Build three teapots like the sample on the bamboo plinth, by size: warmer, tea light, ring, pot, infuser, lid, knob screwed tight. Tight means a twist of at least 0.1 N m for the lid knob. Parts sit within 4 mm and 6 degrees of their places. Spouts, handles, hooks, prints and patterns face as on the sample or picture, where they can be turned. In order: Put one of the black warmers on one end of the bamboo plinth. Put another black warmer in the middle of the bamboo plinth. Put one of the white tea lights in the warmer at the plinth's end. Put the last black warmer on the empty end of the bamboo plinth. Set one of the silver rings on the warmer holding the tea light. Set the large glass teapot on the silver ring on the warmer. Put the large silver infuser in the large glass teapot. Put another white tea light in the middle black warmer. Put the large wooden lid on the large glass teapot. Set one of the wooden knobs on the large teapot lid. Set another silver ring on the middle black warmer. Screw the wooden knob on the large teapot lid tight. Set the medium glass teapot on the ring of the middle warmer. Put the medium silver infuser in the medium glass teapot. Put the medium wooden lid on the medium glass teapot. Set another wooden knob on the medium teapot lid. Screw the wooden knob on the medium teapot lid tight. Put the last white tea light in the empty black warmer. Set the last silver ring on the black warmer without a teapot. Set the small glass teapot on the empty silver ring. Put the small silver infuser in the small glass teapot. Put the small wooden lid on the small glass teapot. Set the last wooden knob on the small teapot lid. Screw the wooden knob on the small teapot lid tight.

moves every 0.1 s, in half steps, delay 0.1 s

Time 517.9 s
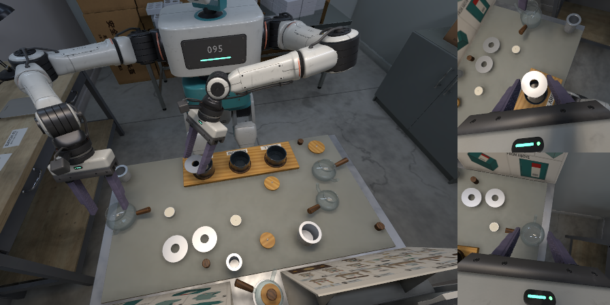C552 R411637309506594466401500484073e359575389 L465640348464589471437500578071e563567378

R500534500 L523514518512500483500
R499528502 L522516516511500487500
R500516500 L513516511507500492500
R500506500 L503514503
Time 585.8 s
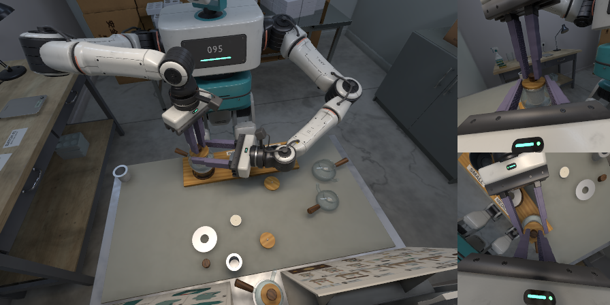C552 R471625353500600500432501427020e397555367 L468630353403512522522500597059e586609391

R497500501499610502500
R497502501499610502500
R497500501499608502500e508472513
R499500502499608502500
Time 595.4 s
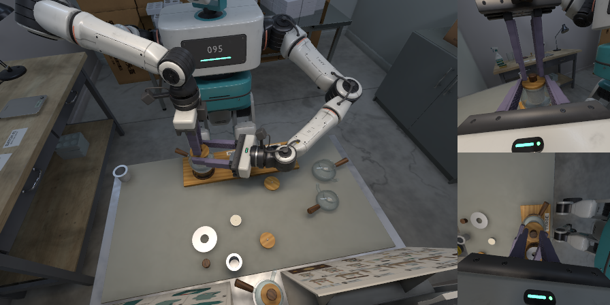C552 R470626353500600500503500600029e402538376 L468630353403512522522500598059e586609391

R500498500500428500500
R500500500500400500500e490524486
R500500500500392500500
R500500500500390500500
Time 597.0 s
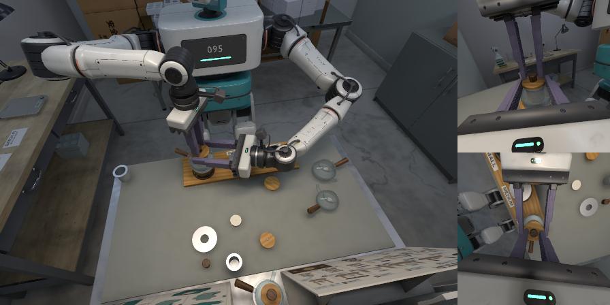C552 R471626353500600500476500403029e397558366 L468630353403512522522500598059e586609391

R500500500500392500500
R499500502500390500500
R500500500500390500500
R500500500500392500500e501514496
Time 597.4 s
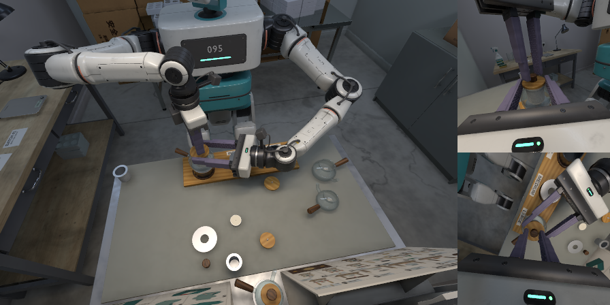C552 R471625353500600500555500417029e396562364 L468630353403512522522500598059e586609391

R500500500500392500500
R500500500500390500500
R500500500500390500500
R500500500499392502500e504512495
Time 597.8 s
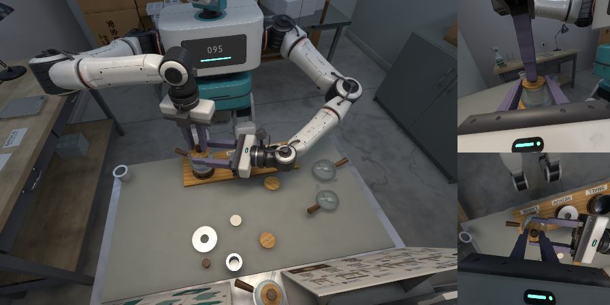C552 R471625353501600500599499484029e396566363 L468630353403512522522500598059e586609391

R500500500500392500500
R500502500500390500500
R498502499500392500500
R500500500500420500500e503504499
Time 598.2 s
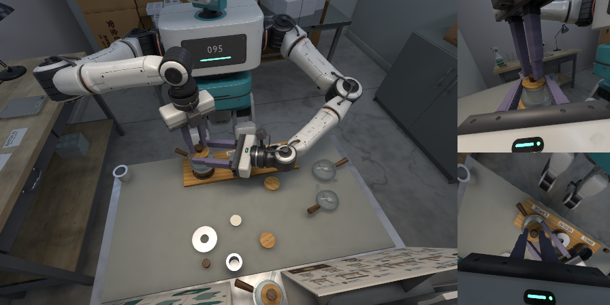C552 R470625353500600500579500561029e397570362 L468630353403512522522500598059e586609391

R500500500499464502500
hold
R500500500500500500500
hold
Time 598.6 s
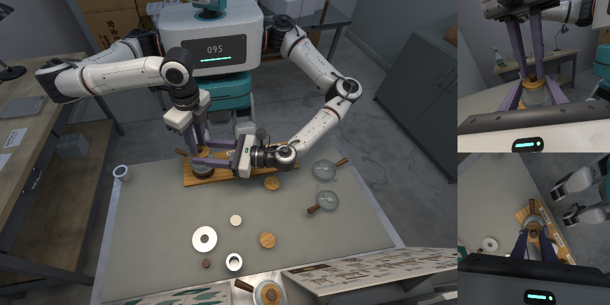C552 R471626353500600500552500585029e397571362 L468630353403512522522500598059e586609391

R500500500500500500487
hold
hold
hold
hold
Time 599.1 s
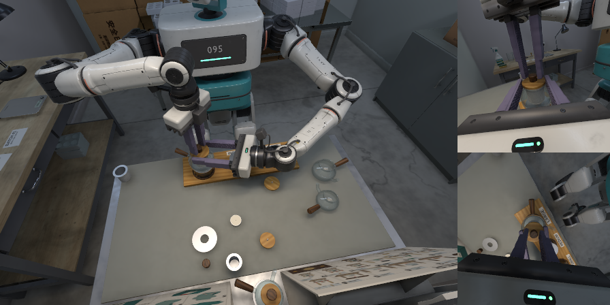C552 R471626353500600500552500586025e397571362 L468630353403512522522500598059e586609391

hold
R500500500500510500500
R500500500500548500494
R500500500500584500500
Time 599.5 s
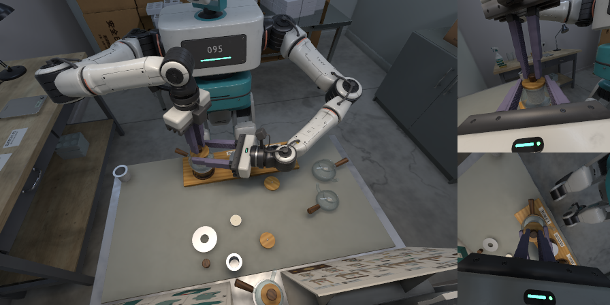C552 R471626353500600500554500584020e397570362 L468630353403512522522500598059e586609391

R500500500500598500500
R501500498500602500500
R499500497500602500500e496482505
R498500499498602499500
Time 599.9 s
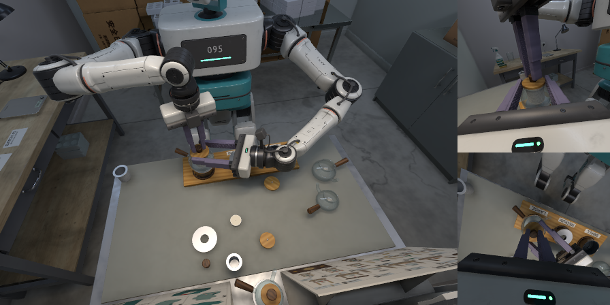C552 R471626353500600500595500530020e397569362 L468630353403512522522500598059e586609391

R498500499498602499500
R498500499500602500500
R499500497500602500500e500480506
R499500497499602502500
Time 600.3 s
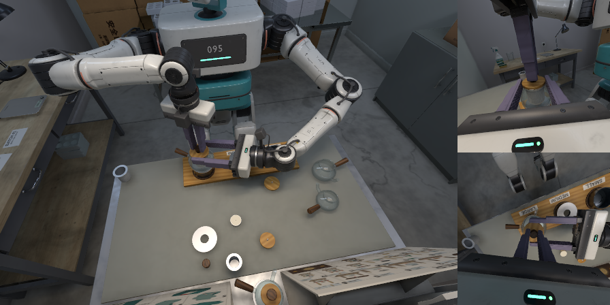C552 R471626353501600500585500447020e396564364 L468630353403512522522500598059e586609391

R498500499499602502500
R498500499499602502500
R496500499499602502500e499478508
R496500499499602502500
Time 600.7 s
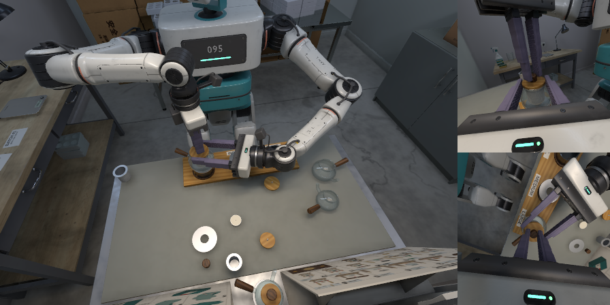C552 R471626353500600500533500406020e397562364 L468630353403512522522500598059e586609391

R496500499499602502500
R497500501499602502500
R497500501499602502500e501476509
R497500501499602502500
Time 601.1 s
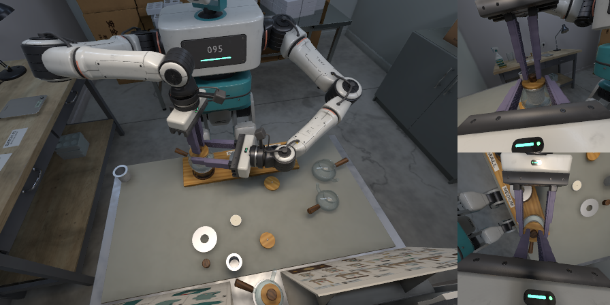C552 R471626353501600500458501409020e397558366 L468630353403512522522500598059e586609391

R497500501499602502500
R497500501499602502500
R497500501499602502500e504474512
R497500501499602502500
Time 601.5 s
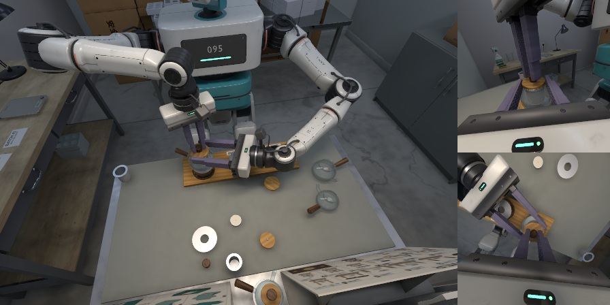C552 R471626353501600500407501464020e397553368 L468630354403512522522500597059e586609391

R499500502502602501500
R499500502502596501500
R498500499499568502500
R498500499499536502500
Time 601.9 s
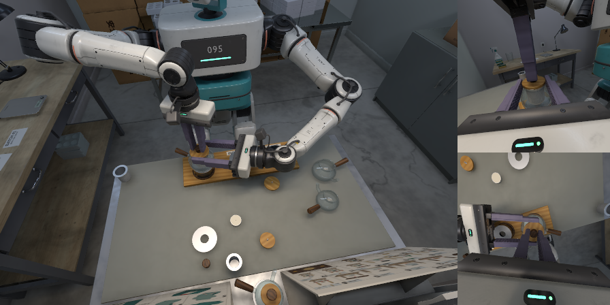C552 R471626353501600500407500537020e398549370 L468630354403512523523500597059e586609391

R498500499500514500500
R500500500500504500500
hold
hold
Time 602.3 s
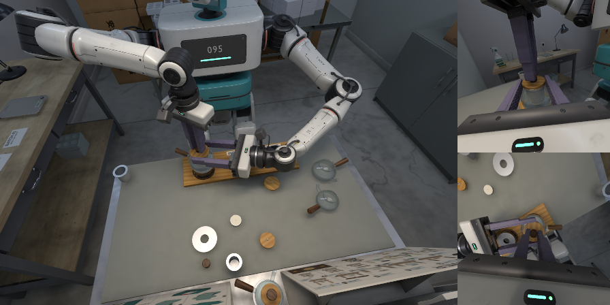C552 R471626353500600500414500551020e398547371 L468630353403512522523500597059e586609391

R498500499500500500511 L501500498500498500511
hold
hold
hold
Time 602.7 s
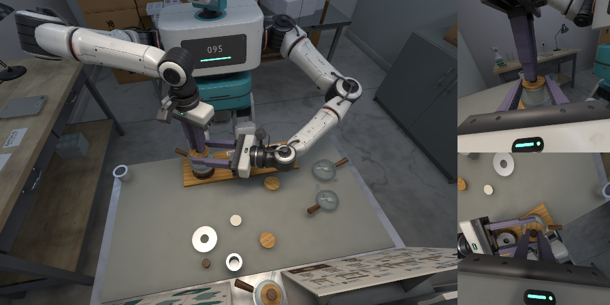C552 R471626353500600500414500551020e398547371 L468630353403512522522500597059e586609391

hold
hold
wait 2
R502500501500500500483 L500500500500500500484
hold
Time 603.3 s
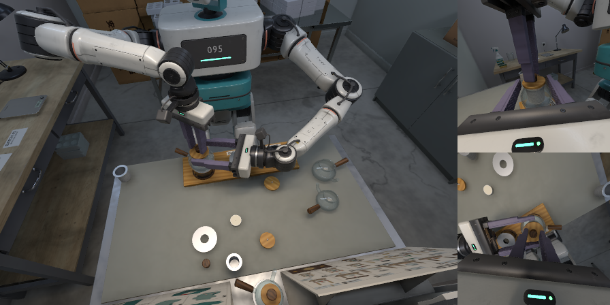C552 R470626353500600500414500551031e398547371 L468630353403512522522500598070e586609391

hold
hold
hold
hold
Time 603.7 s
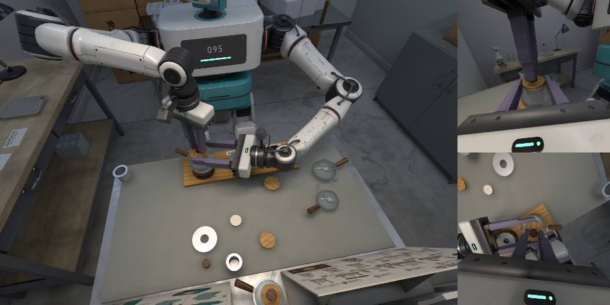C552 R471626353500600500414500551020e398547371 L468630353403512522522500598059e586609391

R500500500500508500500 L500500500500500500493
R500500500500534500492e504484508 L500500500500500500504
R500500500500560500500
R500500500500572500500
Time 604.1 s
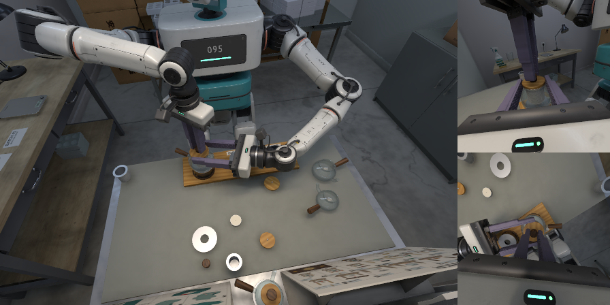C552 R471626353500600500420500560020e399546371 L468630353403512522523500597058e586609391

R498500499500574500500
R500500500500574500500
R500500500500570500500
R500500500500552500500
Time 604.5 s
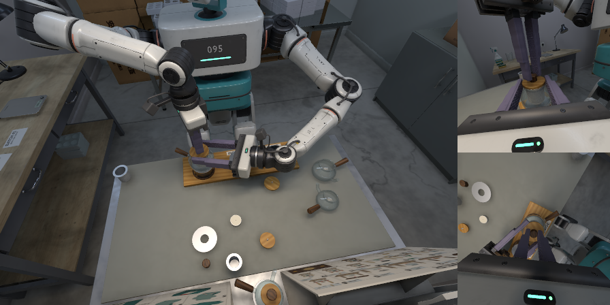C552 R471626353500600500461500592020e400542373 L468630353403512523523500597058e586609391

R500500500500530500500
R500500500500514500500
hold
hold
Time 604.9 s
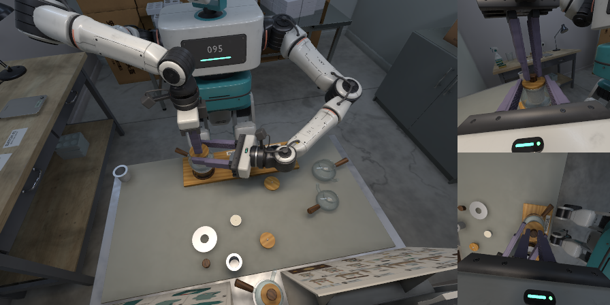C552 R471626353500600500486500599020e401540374 L468630353403512522523500597058e586609391

R500500500500502500511 L500500500500498500511
hold
hold
hold
hold
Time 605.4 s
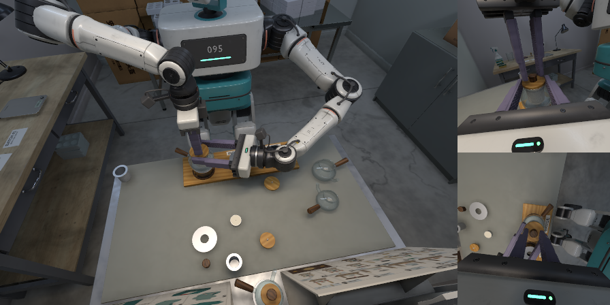C552 R471626353500600500487500599031e401540374 L468630353403512522522500597058e586609391

hold
hold
hold
R500484500500498500500 L514494496
R496468499501496503500 L528488492
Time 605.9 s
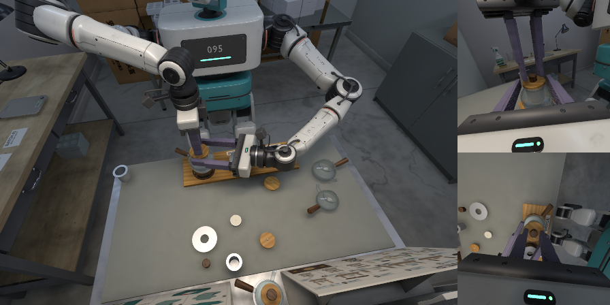C552 R471626353500600500487500599031e401540374 L468630353403512522522500598069e586609391

R489470496501486504500 L534484492500502500500
R477482494498476506500 L534486494499502497500
R464490488497468509500 L537488496499504491500
R458494488497464509500 L544490500496508486500
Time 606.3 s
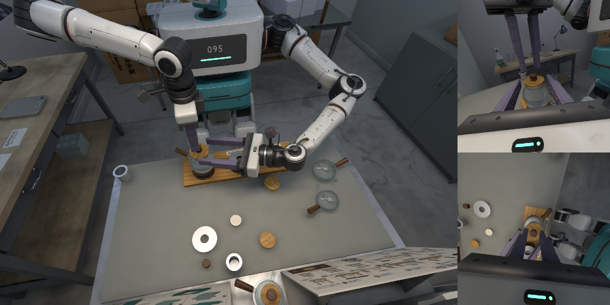C552 R468620352498600499477500597031e399539376 L475627352403513522522500597069e589607393

R456498485497464509500 L561498501496510480500
R456498487496464511500 L573502501493510477496
R456500485494464511500e477500511 L580504499491512476500e519452506
R456500485493464508500 L580506499492512474500
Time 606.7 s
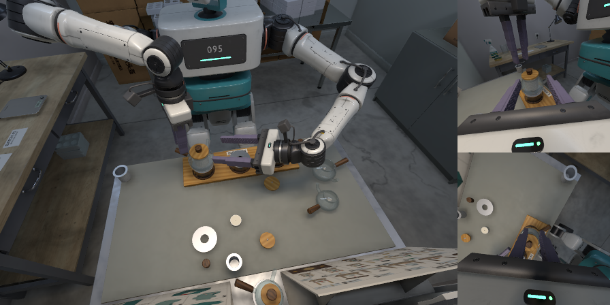C552 R458619349491599495451500587031e395541377 L488626352408527527528500596069e594599394

R456500485493462508500 L580506499492512474500
R459500484493462508500 L582506500492512474500
R459502484493464508500 L585508499489512475500
R457502484491464508500 L583508498489514475500
